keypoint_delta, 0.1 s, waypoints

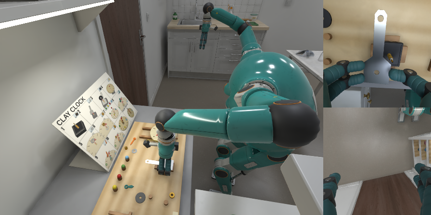R 312 382 1286, 0 100 0, -37 0 -93, 126, tips 0 -75 146, 12 74 147, -12 74 147. L 6 576 380, 0 100 0, 17 0 99, 36, tips 0 27 129, 12 -27 131, -12 -27 131. Base. Camera 645, -2 61 80, 100 3 0

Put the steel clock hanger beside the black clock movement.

R500500500 L490500520498500486502500514t500492497i500507498m500507498 B500500500
